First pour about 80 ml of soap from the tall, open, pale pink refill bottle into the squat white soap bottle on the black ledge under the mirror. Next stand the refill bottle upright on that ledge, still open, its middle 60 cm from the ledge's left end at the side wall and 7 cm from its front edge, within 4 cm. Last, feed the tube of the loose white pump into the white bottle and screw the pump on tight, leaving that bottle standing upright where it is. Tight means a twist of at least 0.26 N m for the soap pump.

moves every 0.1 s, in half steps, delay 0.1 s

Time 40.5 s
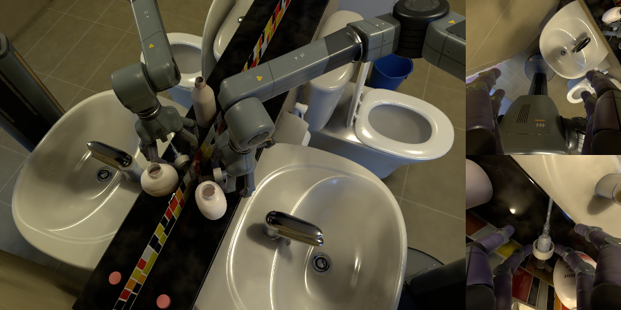C561 R488707351477597507534515407110t522438676i522567675m478529679r478470679e594634401 L576584254500600500463500593151t522588676i522412676m478412676r478588676e654530180

R510480504i500492502
R515466507i500495501
R519454505500500502500
R520446501499500506500
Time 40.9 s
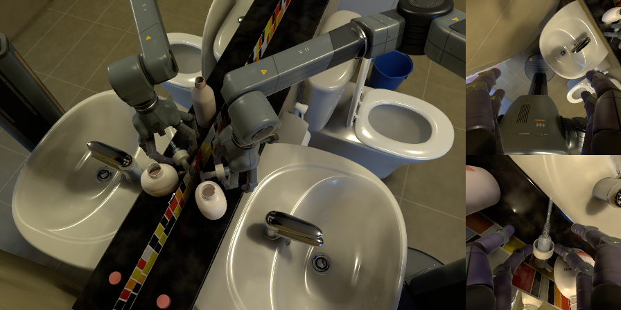C561 R491702352477597507534515407104t522438676i522561676m478529679r478471679e596633403 L576584254500600500463500593151t522588676i522412676m478412676r478588676e654530180

R522434500498500514500
R524422500494500521500
R528412501494500525500
R529410499495500530500
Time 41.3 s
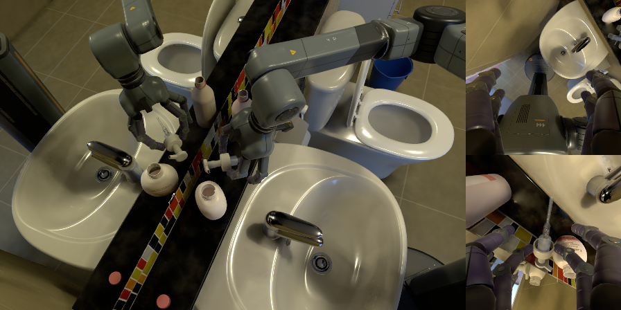C561 R495687353465594504532516407104t522438676i522562676m478529679r478471679e607641403 L576584254500600500462500593151t522588676i522412676m478412676r478588676e654530180

R522420491494498534500
R511434486494498537500
R497450479491500543500
R490466476490500547500
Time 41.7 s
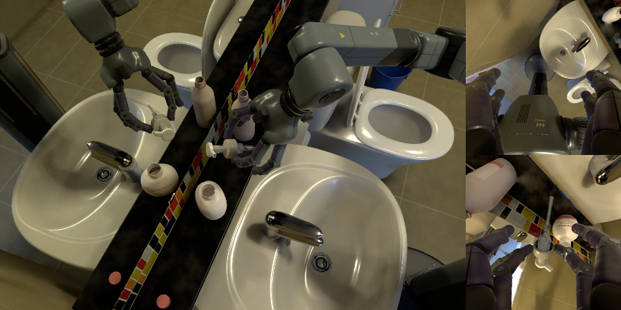C561 R498670350441581499529519406104t522438676i522562676m478529679r478471679e622653400 L576584254500600500463500593151t522588676i522412676m478412676r478588676e654530180

R486474473490500549500e575550462
R485476471490498549500e576544460
R485476469489498551500e573544453
R483478469487498551500
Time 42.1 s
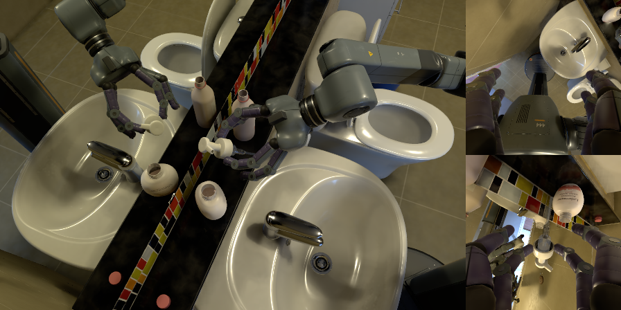C561 R494663345417555493522521405104t522438676i522562676m478529679r478471679e637664392 L576584254500600500463500593151t522588676i522412676m478412676r478588676e654530180

R481480468487498551500
R479486470489498551500
R475498467489498551500e542552422
R471510467487498551500e527558411
